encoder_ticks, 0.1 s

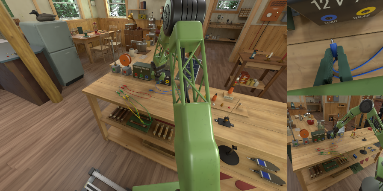R joints 0 37 103 -24 22 45, 929 -41 924, 34 -15 -93, -42 -91 0, 12. Torso joints 568. Base. Head -6 38. Camera 26 186 1502, 78 -8 -62, -10 -100 0
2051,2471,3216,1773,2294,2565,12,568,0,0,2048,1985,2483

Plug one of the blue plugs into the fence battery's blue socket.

2050,2479,3205,1740,2313,2649,0,568,0,0,2048,1985,2483
